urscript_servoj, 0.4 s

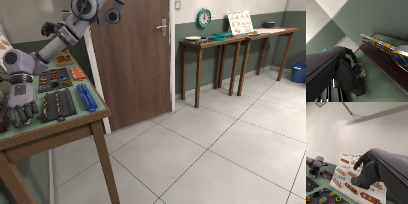R joints 25 3 74 86 -69 -49, 587 -39 1080, 1 83 -56, 61 44 66, 13, tips 15 27 124, 22 66 125, 5 44 75, -11 40 66, -27 37 59. L joints 35 16 21 -28 -63 108, 486 560 858, 0 1 -100, 23 -97 -1, 28, tips 16 -16 108, 24 -76 110, 5 -44 74, -11 -40 66, -27 -38 60. Torso joints 632. Base. Camera 61 1135 1197, -5 -88 -47, -99 9 -6
servoj([0.4399, 0.0450, 1.2864, 1.4949, -1.2128, -0.8615]) # right
rq_move(222) # right
set_thumb([0.015, 0.027, 0.124]) # right
set_index([0.022, 0.066, 0.125]) # right
set_middle([0.005, 0.044, 0.075]) # right
set_ring([-0.011, 0.040, 0.066]) # right
set_little([-0.027, 0.037, 0.059]) # right
servoj([0.6179, 0.2825, 0.3613, -0.4848, -1.0957, 1.8777]) # left
rq_move(179) # left
set_thumb([0.016, -0.016, 0.108]) # left
set_index([0.024, -0.076, 0.110]) # left
set_middle([0.005, -0.044, 0.074]) # left
set_ring([-0.011, -0.040, 0.066]) # left
set_little([-0.027, -0.038, 0.060]) # left
set_torso([0.632])
set_base([0.000, 0.000, 0.0000])

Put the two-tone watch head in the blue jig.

servoj([0.4396, 0.0453, 1.2874, 1.4949, -1.2130, -0.8610]) # right
set_ring([-0.011, 0.040, 0.067]) # right
set_little([-0.027, 0.037, 0.060]) # right
servoj([0.6173, 0.2816, 0.3606, -0.4859, -1.0961, 1.8789]) # left
rq_move(197) # left
set_thumb([0.016, -0.021, 0.107]) # left
set_index([0.023, -0.070, 0.110]) # left
set_middle([0.005, -0.044, 0.073]) # left
set_ring([-0.011, -0.040, 0.065]) # left
set_little([-0.027, -0.038, 0.059]) # left
set_base([0.000, 0.000, 0.0001])
